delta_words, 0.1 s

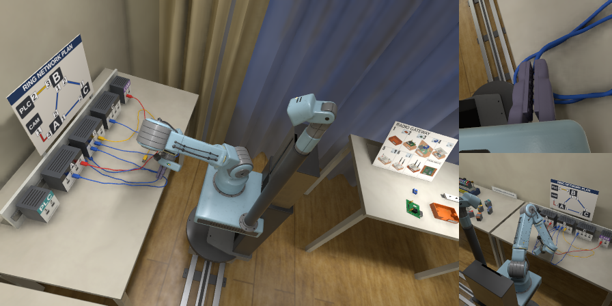R -97 1056 642, -27 60 -76, -94 0 33, 3. Base. Camera 1105, 18 77 61, 97 -22 0

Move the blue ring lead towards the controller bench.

R left 5 up 32 near 7 ccw 1 close 3 B500500500
